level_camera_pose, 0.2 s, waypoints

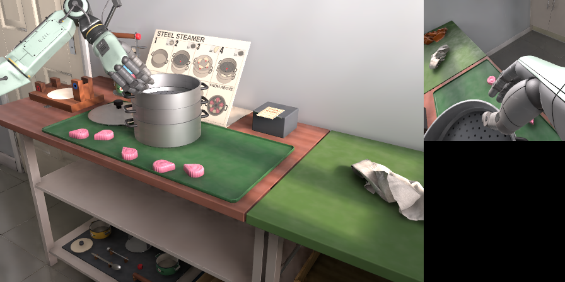R -186 328 1122, 67 69 28, 16 24 -96, 32, tips 20 30 148, 27 81 150, 5 81 150, -17 82 146. Camera 558, 0 43 90, 100 -1 0
R454582531567569528516524404032t500500500i500500500m500500500r500500500

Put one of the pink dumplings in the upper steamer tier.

R453582531566569529517524404032
